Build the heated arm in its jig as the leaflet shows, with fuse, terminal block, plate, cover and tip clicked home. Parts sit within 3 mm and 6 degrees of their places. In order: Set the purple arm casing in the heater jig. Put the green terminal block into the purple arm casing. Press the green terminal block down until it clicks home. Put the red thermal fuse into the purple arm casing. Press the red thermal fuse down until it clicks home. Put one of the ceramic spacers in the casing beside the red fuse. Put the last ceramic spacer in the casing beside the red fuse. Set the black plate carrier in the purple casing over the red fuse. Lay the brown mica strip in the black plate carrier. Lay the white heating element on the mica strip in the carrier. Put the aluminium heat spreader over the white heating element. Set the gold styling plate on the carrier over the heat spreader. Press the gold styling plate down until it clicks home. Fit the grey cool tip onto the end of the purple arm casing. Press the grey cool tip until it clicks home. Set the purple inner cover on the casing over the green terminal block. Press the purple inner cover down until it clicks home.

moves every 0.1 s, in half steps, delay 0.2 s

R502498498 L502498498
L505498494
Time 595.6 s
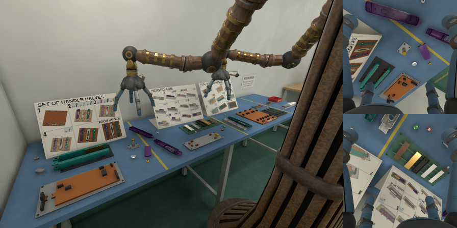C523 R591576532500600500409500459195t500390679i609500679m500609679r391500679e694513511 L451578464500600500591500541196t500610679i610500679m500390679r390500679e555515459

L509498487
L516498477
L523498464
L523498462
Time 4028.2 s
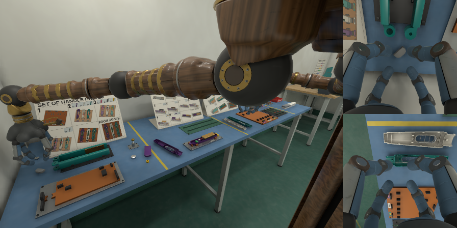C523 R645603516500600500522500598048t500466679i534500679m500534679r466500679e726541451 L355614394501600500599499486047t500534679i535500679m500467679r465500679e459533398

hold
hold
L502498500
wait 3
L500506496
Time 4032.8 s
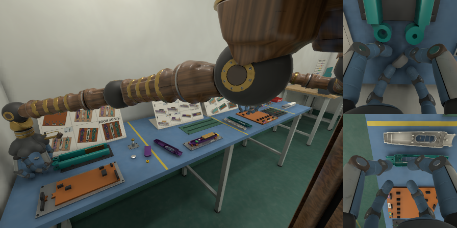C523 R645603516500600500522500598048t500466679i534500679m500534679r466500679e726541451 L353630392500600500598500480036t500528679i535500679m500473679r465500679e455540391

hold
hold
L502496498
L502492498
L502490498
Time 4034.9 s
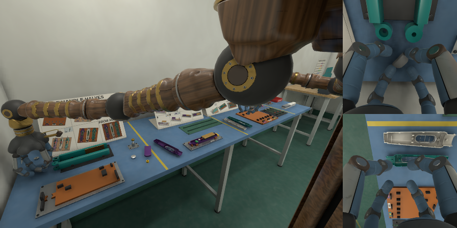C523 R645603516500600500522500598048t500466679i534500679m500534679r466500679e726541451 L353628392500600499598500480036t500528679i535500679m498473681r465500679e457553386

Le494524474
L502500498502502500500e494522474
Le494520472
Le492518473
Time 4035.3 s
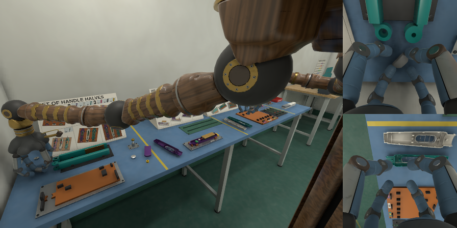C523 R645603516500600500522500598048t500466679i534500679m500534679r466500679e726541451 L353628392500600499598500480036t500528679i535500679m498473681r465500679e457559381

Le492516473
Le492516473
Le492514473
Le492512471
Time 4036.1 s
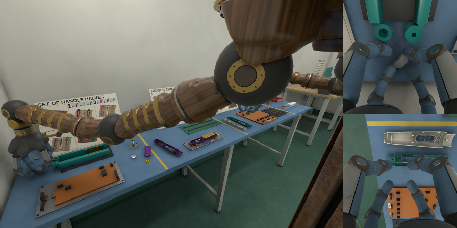C523 R645603516500600500522500598048t500466679i534500679m500534679r466500679e726541451 L353629392500600499598500479036t500528679i535500679m498473681r465500679e455567369

Le490504471
Le488502471
Le488500473
Le488500473
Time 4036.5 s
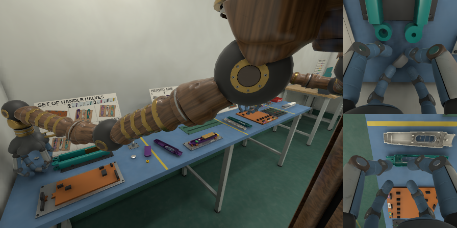C523 R645603516500600500522500598048t500466679i534500679m500534679r466500679e726541451 L353629392500600499598500480036t500528679i535500679m498473681r465500679e453568363

Le488498473
Le488496473
Le488496475
Le486494475
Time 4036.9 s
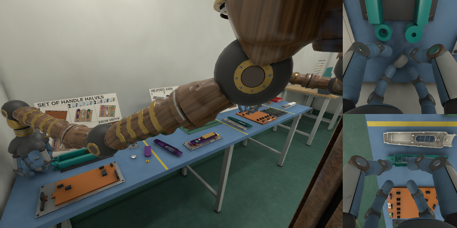C523 R645603516500600500522500598048t500466679i534500679m500534679r466500679e726541451 L353628392500600499598500479036t500528679i535500679m498473681r465500679e451569357

Le486492475
Le486490475
Le486488475
L502492498
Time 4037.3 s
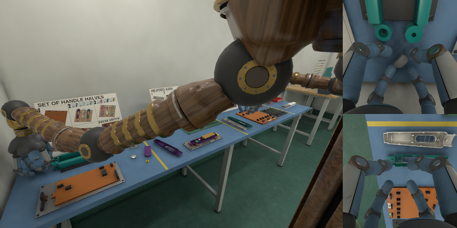C523 R645603516500600500522500598048t500466679i534500679m500534679r466500679e726541451 L353629392500600499598500479036t500528679i535500679m498473681r465500679e448569350

L502484498
L502468498
L502452498
L508446501
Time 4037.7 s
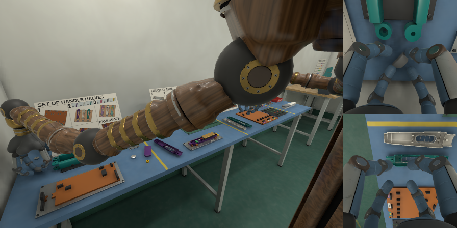C523 R645603516500600500522500598048t500466679i534500679m500534679r466500679e726541451 L353624392500600500598500479036t500528679i535500679m498473681r465500679e447568348

L518450505
L543460515e510520499
L568472525e526540498
L576484526e532546501
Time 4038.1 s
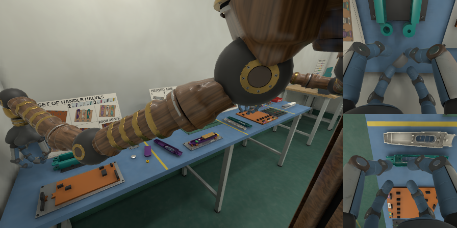C523 R645603516500600500522500598048t500466679i534500679m500534679r466500679e726541451 L357615393499600500598501479036t500528679i535500679m498473681r465500679e448570347

L568490525e517530483
L562494523e498512454
L566496523e489500439
L582498527502506496500e491500437
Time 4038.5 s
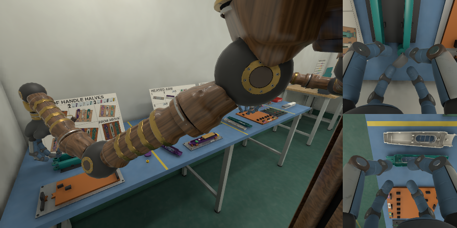C523 R645603516500600500522500598048t500466679i534500679m500534679r466500679e726541451 L372612399498600500598501479036t500528679i535500679m498473681r465500679e453578342

L597500532502514496500e495500442
L603500536502522496500e498500454
L605500538502528496500e499500468
L605500538502536496500e500502478
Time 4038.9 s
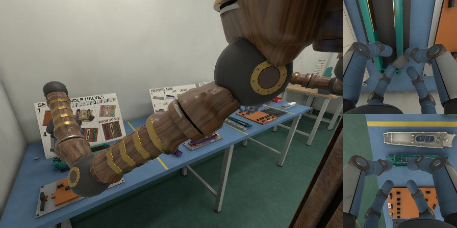C523 R645603516500600500522500598048t500466679i534500679m500534679r466500679e726541451 L392612406499600500595501470036t500528679i535500679m498473681r465500679e452579328

L603500536500544498500e492490481
L601500536500550498500e489486487
L599500534502554496500e496494500
L597500534502558496500e501502512
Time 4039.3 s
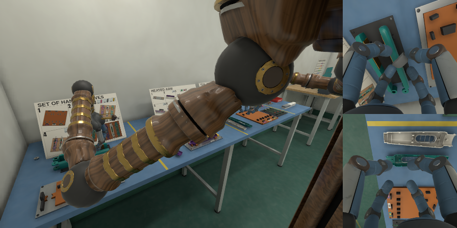C523 R645603516500600500522500598048t500466679i534500679m500534679r466500679e726541451 L415612414498600500581501442036t500528679i535500679m498473681r465500679e451578323

L597500534500562496500e499500518
L597498534500566498500e496496522
L595498534500570498500e494494525
L593500535500572498500e492490529
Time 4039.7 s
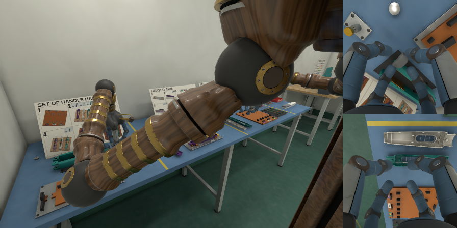C523 R645603516500600500522500598048t500466679i534500679m500534679r466500679e726541451 L436612422499600500546501411036t500528679i535500679m498473681r465500679e452578325

L593500533500574498500e492486531
L593498533500574498500e491484535
L591498533500574498500e483474537
L589498531500574498500e479464540
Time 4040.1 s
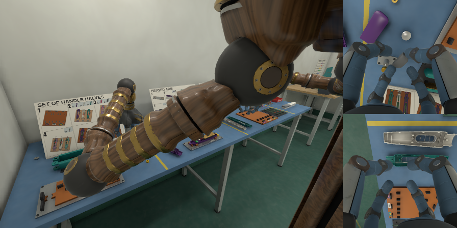C523 R645603516500600500522500598048t500466679i534500679m500534679r466500679e726541451 L460612430499600500484500401036t500528679i535500679m498473681r465500679e450576331

L585498531502574498500e483466543
L587500531502576498500e490474551
L589500531500576498500e495476559
L591498531500576498500
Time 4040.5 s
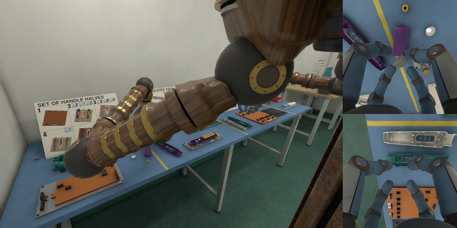C523 R645603516500600500522500598048t500466679i534500679m500534679r466500679e726541451 L476612437499600500438500422036t500528679i535500679m498473681r465500679e446569341

L591498531502576498500
L591498531502576498500
L591498531500574500500e504466578
L589498533500572500500e497438585
